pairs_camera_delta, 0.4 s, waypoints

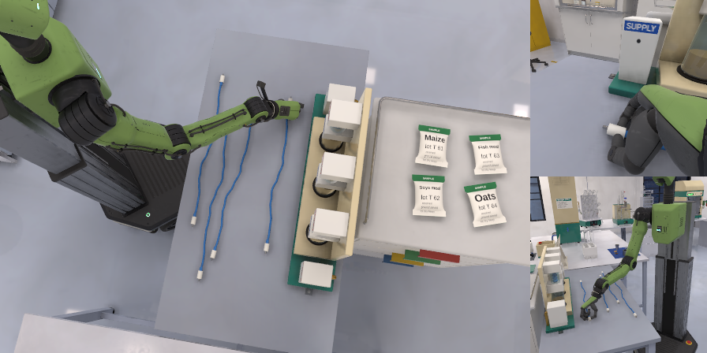R 91 -263 1637, 9 -26 96, 99 17 -5, 2, tips 18 33 106, 19 57 108, 6 44 67, -10 40 60. Base. Camera 1533, -1 -22 -97

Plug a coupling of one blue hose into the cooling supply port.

position x=+2 y=-4 z=-15 rotation rx=-0.3 ry=-0.2 rz=-0.1 grip=-2 thumb thumb_x=+2 thumb_y=+20 thumb_z=-12 index index_x=+4 index_y=-20 index_z=-14 middle middle_x=+0 middle_y=+1 middle_z=-4 ring ring_x=+0 ring_y=+1 ring_z=-3 | base forward=+0 left=+0 turn_left=+0.0
